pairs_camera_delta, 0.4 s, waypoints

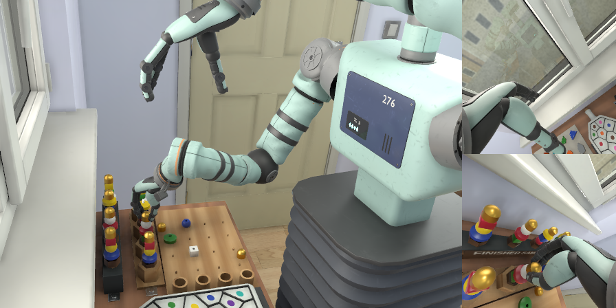R -195 141 979, -7 89 45, -85 -29 44, 14, tips 13 26 104, 20 53 105, 6 54 105. L -58 -85 548, -8 89 45, 92 -11 37, 81, tips 13 10 103, 18 -89 104, 3 -90 105. Base. Camera 705, 8 -89 -45

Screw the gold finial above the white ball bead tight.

R: position x=+0 y=+0 z=+0 rotation rx=+0.4 ry=-3.6 rz=-1.8 grip=+5 thumb thumb_x=+0 thumb_y=-3 thumb_z=+0 index index_x=+0 index_y=+2 index_z=+0 middle middle_x=+0 middle_y=+3 middle_z=+0 | L: position x=+0 y=+0 z=+0 | base forward=+0 left=+0 turn_left=+0.0
